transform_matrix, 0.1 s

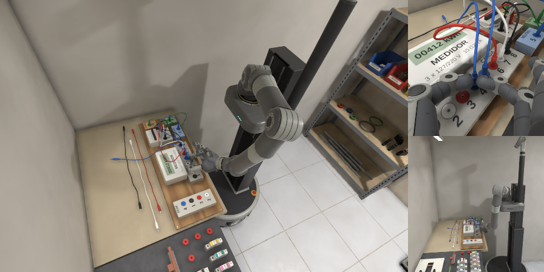R 397 67 930, 59 -67 -45, -77 -64 -5, 4, tips 0 -16 159, 30 95 176, 0 11 161, -30 94 176. Base. Camera 711 672 1952, -34 -55 -76, -90 41 11
matrix: 0.257 -0.768 0.586 0.397 -0.374 -0.638 -0.673 0.067 0.891 -0.046 -0.451 0.930; gripper: 0.004; thumb: 0.000 -0.016 0.159; index: 0.030 0.095 0.176; middle: 0.000 0.011 0.161; ring: -0.030 0.094 0.176
base: 0.000 0.000 0.000

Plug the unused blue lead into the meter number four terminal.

matrix: 0.242 -0.768 0.593 0.400 -0.369 -0.639 -0.675 0.064 0.897 -0.055 -0.438 0.936; gripper: 0.007; thumb: 0.000 -0.018 0.159; index: 0.030 0.094 0.176; middle: 0.000 0.013 0.161; ring: -0.030 0.095 0.176
